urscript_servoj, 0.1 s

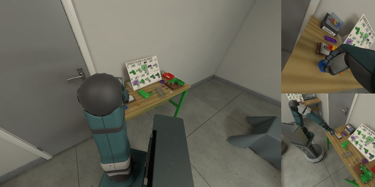R joints 73 3 135 4 0, 200 -409 54, 0 0 -100, 29 -96 0, 4, tips 15 35 124, 23 55 125, 6 53 125. Torso joints 485. Base. Head -78 40. Camera -43 90 647, 16 -75 -64, -98 -21 0
servoj([1.2770, 0.0611, 2.3629, 0.0755, -0.0014])
rq_move(243)
set_thumb([0.015, 0.035, 0.124])
set_index([0.023, 0.055, 0.125])
set_middle([0.006, 0.053, 0.125])
set_torso([0.485])
set_base([0.000, 0.000, 0.0000])
set_head([-1.3637, 0.7002])

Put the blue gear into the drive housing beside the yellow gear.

servoj([1.2998, 0.0805, 2.2140, 0.2050, -0.0011])
rq_move(249)
set_thumb([0.016, 0.036, 0.123])
set_index([0.023, 0.054, 0.124])
set_base([0.000, 0.000, 0.0004])
